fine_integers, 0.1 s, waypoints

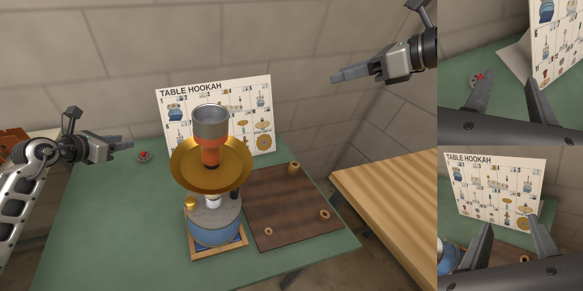R 571 -289 369, 58 58 -57, 71 -70 0, 46. L 557 282 171, 76 -41 -52, -48 -88 -1, 41. Base. Head 0 43. Camera 123 0 560, 73 0 -68, 0 -100 0
57089,-28895,36896,-23144,-9625,-12101,4614,55714,28250,17119,24668,-6307,13981,4095,0,0,0,-14,7521

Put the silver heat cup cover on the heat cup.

57093,-28887,36893,-23140,-9629,-12102,4613,58224,29807,12636,24733,-6174,14075,4096,12,13,-1,-32,7513
